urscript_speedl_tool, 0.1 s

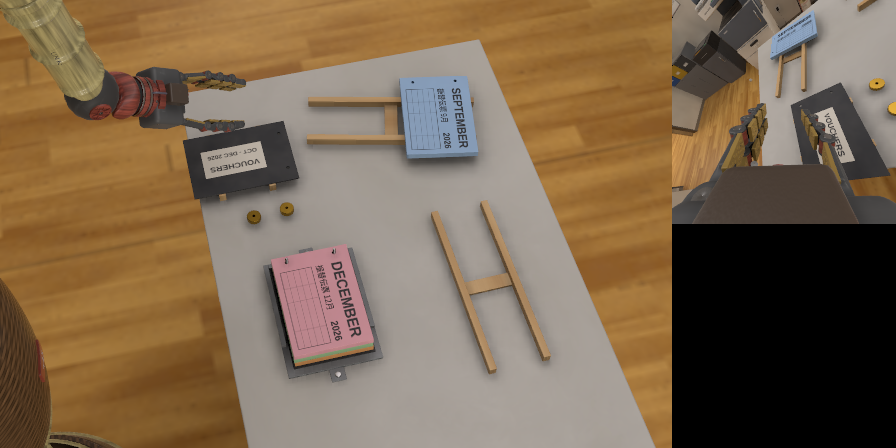R -193 1328 1126, 69 60 42, 9 50 -86, 56. Base. Camera 1455, -1 83 55, 100 1 0

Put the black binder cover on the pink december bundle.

speedl(in_tool([-0.069, 0.013, -0.063, 0.03, 0.25, 0.66]), a=5)
rq_move(147)
set_base([0.000, 0.000, 0.00])
